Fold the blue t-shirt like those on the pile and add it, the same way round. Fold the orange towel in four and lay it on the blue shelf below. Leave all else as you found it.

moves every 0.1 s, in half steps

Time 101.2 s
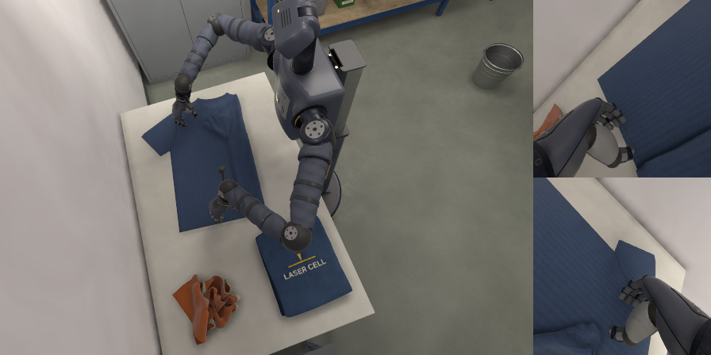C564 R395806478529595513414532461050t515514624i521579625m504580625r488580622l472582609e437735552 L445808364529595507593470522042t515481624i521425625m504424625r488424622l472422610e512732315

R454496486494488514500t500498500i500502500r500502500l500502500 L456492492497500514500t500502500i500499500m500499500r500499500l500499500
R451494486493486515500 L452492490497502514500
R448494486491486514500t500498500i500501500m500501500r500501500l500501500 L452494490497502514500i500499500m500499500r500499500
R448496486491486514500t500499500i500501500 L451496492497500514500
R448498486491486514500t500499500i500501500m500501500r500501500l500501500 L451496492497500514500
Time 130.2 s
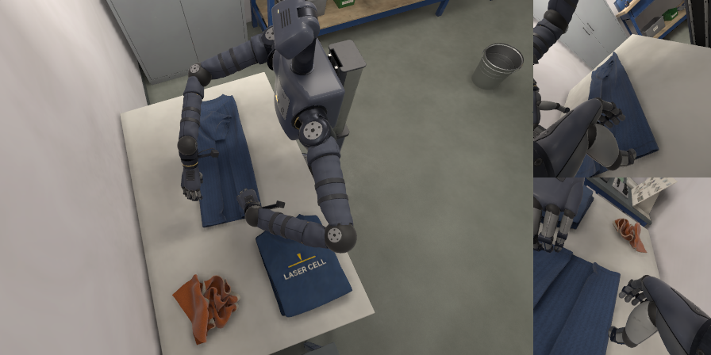C564 R419800383500600507499507400054t514512624i521581625m504581625r487582621l472584609e423740482 L474806369498600506531507405054t515488624i521418625m504418625r487418622l472416609e544725312

R521512433500476500500 L507508504500514500500
R519512435500478500500 L506508503500510500500e487498498
R518514444500482500500 L504508502500506500500
R515516452499486501500 L500508500
R511514462497490500500 L501508501
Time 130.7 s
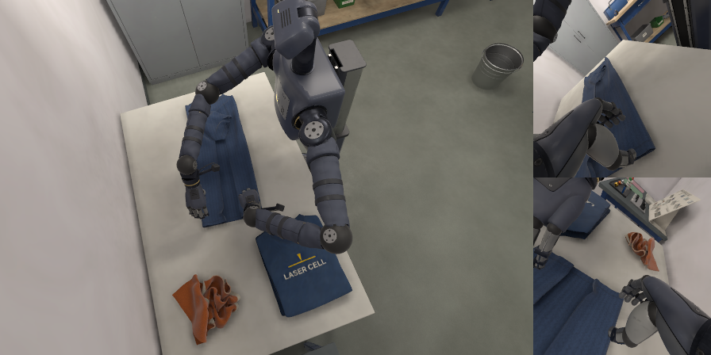C564 R424804366499600508518508402054t514512624i521581625m504581625r487582621l472584609e432743463 L475808370498600507522507403054t515488624i521418625m504418625r487418622l472416609e541725312

R509514472500492500500 L500508503
R506514480 L499510501
R503514486499498501500 L500510500
R503516492 L500508500
R504516493 L500508500
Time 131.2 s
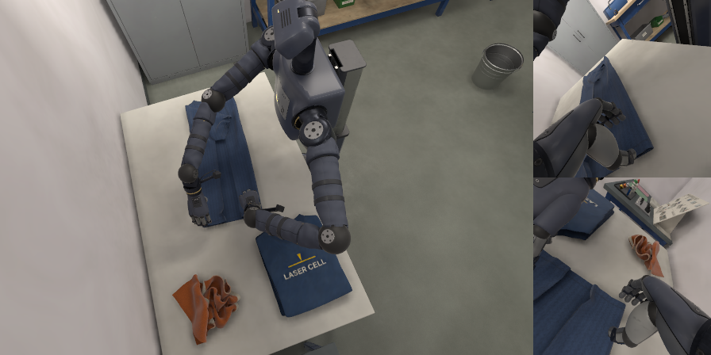C564 R426808360499600507522507403054t514512624i521581625m504581625r487582621l472584609e438745456 L475810370498600507522507403054t515488624i521418625m504418625r487418622l472416609e540726312

R502516493 L500508500
R500514494 L500508500
R502514496 L500506500
R500512500 L501504501
R501508501 L501502501
